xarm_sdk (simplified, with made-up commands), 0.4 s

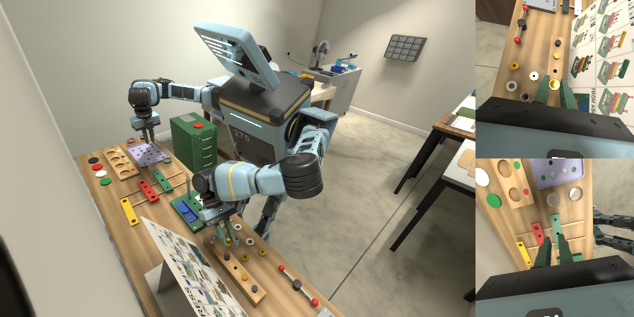R 416 -342 221, -1 -1 -100, -99 10 1, 15. L 481 237 122, 13 64 -76, 98 -19 1, 20. Base. Camera 804 539 761, -62 -54 -58, -68 73 5
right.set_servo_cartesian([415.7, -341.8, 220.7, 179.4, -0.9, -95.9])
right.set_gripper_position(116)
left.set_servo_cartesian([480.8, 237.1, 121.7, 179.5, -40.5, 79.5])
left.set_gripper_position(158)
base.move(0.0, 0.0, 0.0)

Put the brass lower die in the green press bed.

right.set_servo_cartesian([415.7, -341.7, 221.0, 179.5, -0.9, -95.9])
left.set_servo_cartesian([457.3, 153.4, 169.1, 179.7, -40.5, 56.0])
left.set_gripper_position(82)
base.move(-0.1, 0.0, 0.0)
